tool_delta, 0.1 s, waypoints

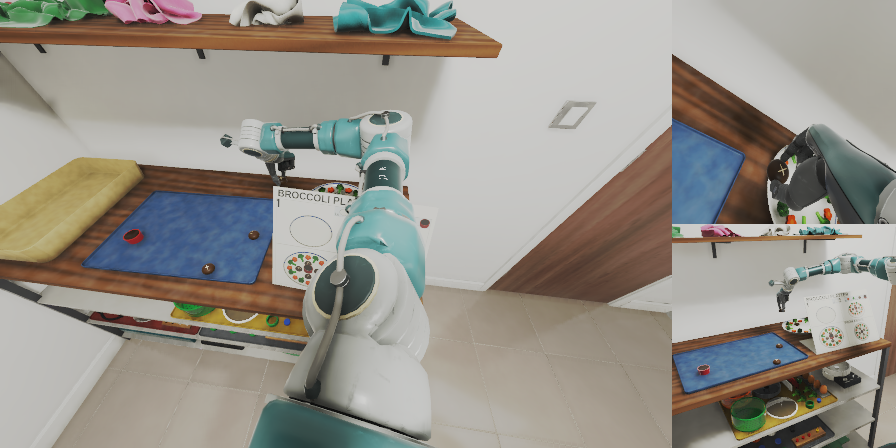R -189 468 630, 1 100 0, 23 0 97, 18, tips 15 24 124, 15 68 125, 6 45 63, -10 43 56, -22 42 51. Base. Head -76 48. Camera 640, 0 75 67, 100 0 0

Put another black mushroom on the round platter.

R456531500500500517486t500511498i501490497m500499501r500500500l501499501 B500500500 E502500
